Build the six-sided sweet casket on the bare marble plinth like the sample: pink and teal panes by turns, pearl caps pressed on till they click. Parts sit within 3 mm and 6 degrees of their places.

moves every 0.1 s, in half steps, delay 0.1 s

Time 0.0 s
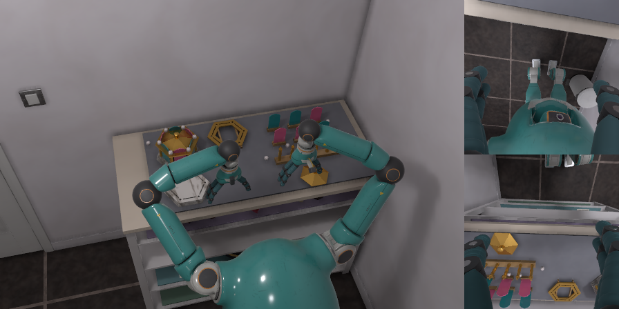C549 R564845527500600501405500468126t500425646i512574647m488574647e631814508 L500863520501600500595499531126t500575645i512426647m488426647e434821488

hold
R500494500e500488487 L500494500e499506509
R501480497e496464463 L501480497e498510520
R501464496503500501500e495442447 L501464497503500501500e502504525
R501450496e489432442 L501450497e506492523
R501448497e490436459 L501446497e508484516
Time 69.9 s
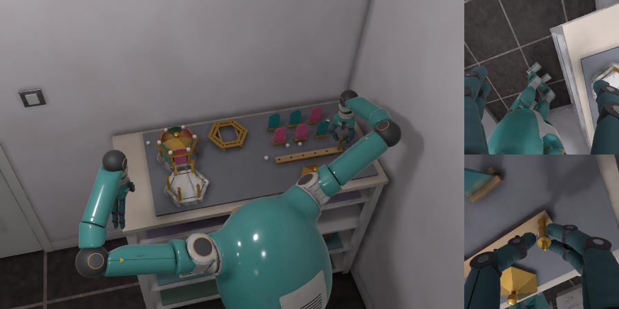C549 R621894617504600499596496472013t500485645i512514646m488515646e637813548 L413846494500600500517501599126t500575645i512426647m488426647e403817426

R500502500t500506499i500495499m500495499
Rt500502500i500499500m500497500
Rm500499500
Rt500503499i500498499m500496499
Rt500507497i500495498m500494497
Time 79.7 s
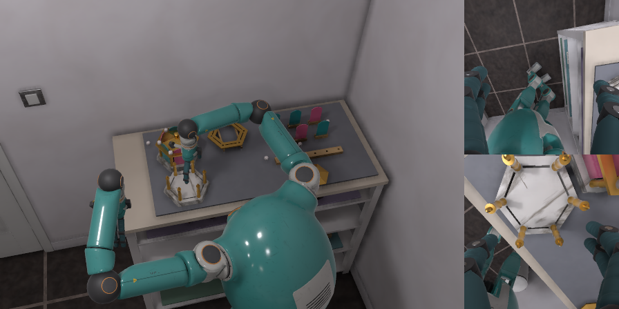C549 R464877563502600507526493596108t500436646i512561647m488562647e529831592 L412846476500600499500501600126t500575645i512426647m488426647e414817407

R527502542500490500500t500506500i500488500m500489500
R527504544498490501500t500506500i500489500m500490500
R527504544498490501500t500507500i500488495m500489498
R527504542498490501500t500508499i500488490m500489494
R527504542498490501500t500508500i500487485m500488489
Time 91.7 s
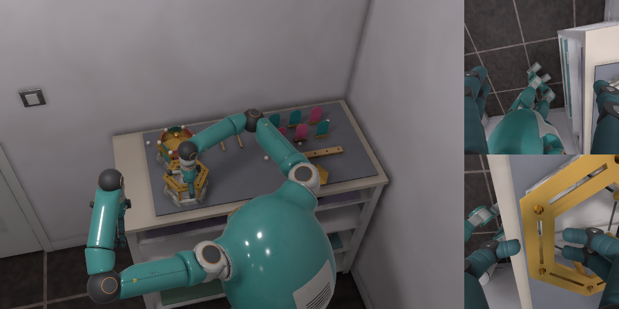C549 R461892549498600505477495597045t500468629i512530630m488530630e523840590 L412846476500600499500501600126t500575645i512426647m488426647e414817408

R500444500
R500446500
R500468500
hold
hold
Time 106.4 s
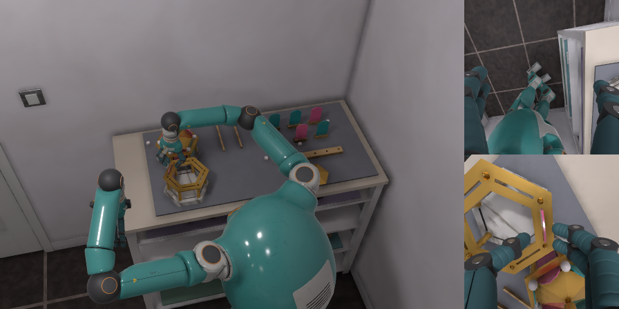C549 R444878570494600500406494535027t500477646i512521647m488522647e519833587 L412846476500600500500500600126t500575645i512426647m488426647e414817407

R570492552500518500500e568496540
R581500559499522498500
R584500560499522496500
R583500558499522496500
R584504560499522498500
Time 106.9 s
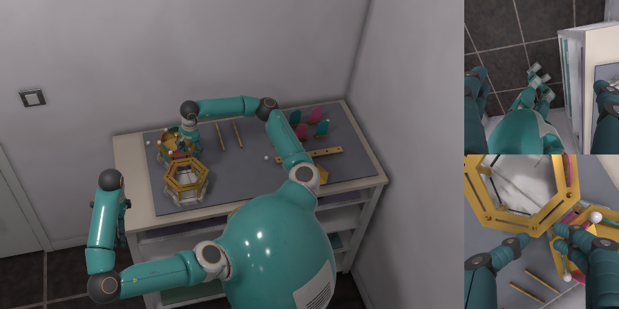C549 R463876584495600501414495550028t500477646i512522647m488522647e538831597 L413846476500600500500500600126t500575645i512426647m488426647e414817407

R584504562499522498500
R582504563499522498500
R582502561499520498500
R581502559499520498500e581492502
R584502560499522498500
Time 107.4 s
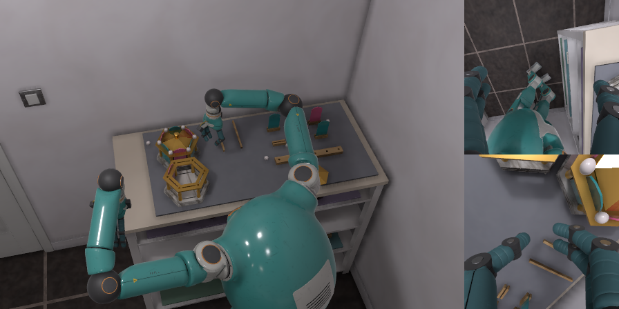C549 R485877601496600501426496567028t500477646i512522647m488522647e562832602 L413846476500600500500500600126t500575645i512426647m488426647e414817407

R584502562499522498500
R584504562499522498500
R584502562499522498500
R584502560499522498500
R584502560499522498500
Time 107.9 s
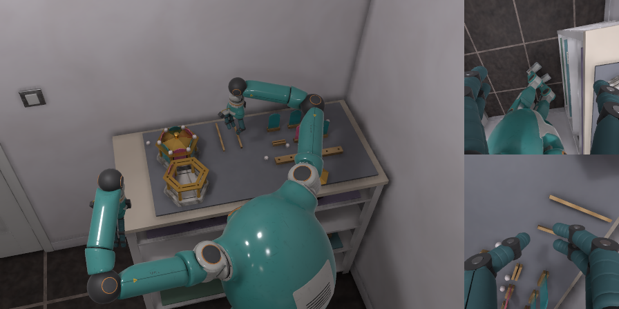C549 R509878618497600501442498581028t500477646i512522647m488522647e582830600 L412846476500600500500500600126t500575645i512426647m488426647e414817407

R584502560499522498500
R582504561499522498500
R582504563501522497500
R582502563501522497500e529490486
R584502560499522498500
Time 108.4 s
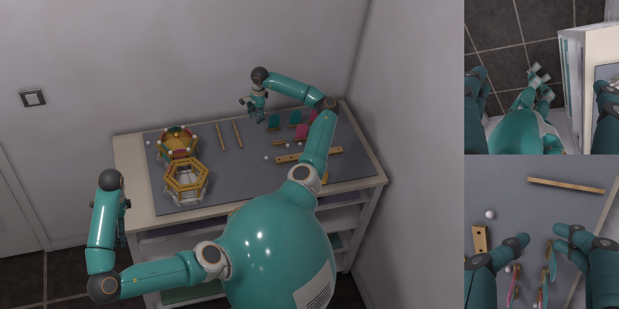C549 R531879635499600500460499592028t500477646i512522647m488522647e596830596 L412846476500600500500500600126t500575645i512426647m488426647e414817407

R579502558499520498500
R567504549501516497500
R551504538501512497500
R528502520
R506502506500502500500
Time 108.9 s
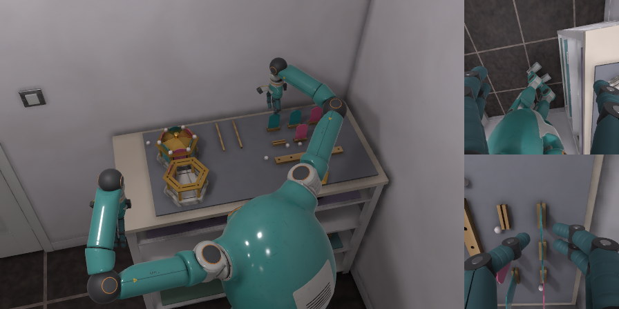C549 R551880649500600500476500597028t500477646i512522647m488522647e600829594 L413846476500600500500500600126t500575645i512426647m488426647e414817407

hold
R497500499
hold
hold
R500512494503500501500t500505500i500494500m500494500
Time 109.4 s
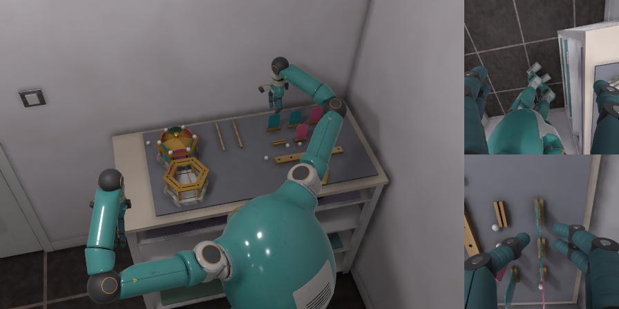C549 R552880650500600500477500597028t500477646i512522647m488522647e600829594 L412846476500600499500501600126t500575645i512426647m488426647e414817407

R502526489505502503500
R503534490504502501500t500505500m500494500
R503534495504500501500t500505500i500494500m500494500
R499528498t500505500i500494500m500494500
R500518500t500505500i500494500m500494500
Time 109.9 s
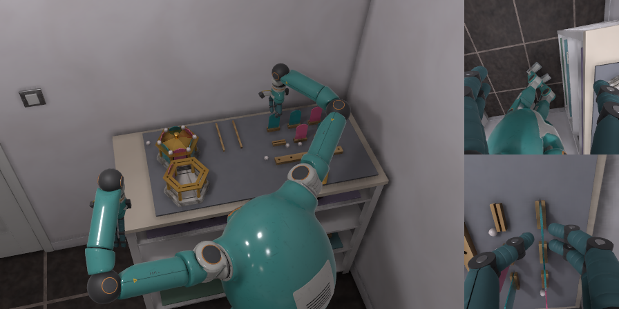C549 R552886648499600503477497597016t500483646i512515647m488515647e604829592 L413846476500600499500501600126t500575645i512426647m488426647e414817407

R500510500t500505500i500494500m500494500
Rt500505500i500494500m500494500
Rt500505500i500494500m500494500
Rt500505500
Rt500503498i500497498m500497498
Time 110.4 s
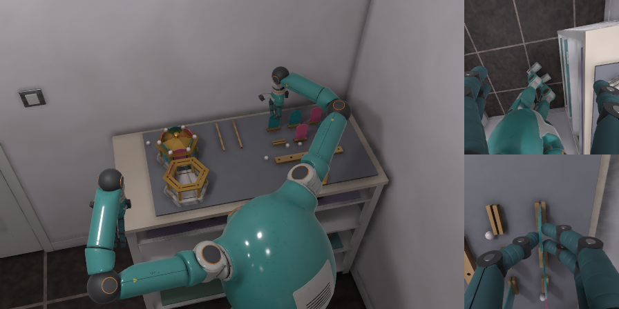C549 R552889648499600504477496597001t500490646i512507647m488507647e604830592 L412846476500600499500501600126t500575645i512426647m488426647e414817407

Rt500508495i500494496m500494496
Rt500513493i500490495m500490495
hold
R500496500
R500478500
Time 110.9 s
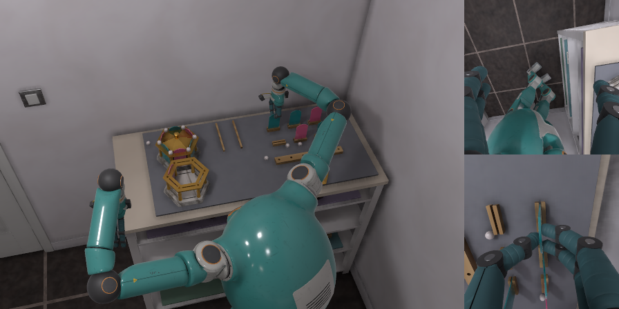C549 R552889648499600504477496597000t500491645i512506646m488506646e604830592 L412846476500600499500501600126t500575645i512426647m488426647e414817407

R499460498
R490460491500502500500
R478470480500506500500
R458478463500512500500
R440480448500516500500
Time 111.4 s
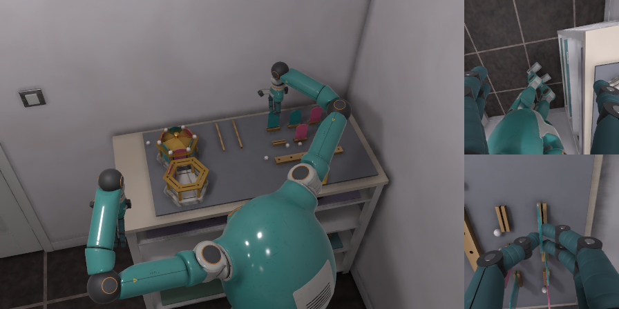C549 R550881646499600504479496598000t500491645i512506647m488506647e604828592 L413846476500600499500501600126t500575645i512426647m488426647e414817407

R429480440499520498500
R423480433500522500500e470492512
R422480431498522501500
R422478431498522501500
R422478431500522500500
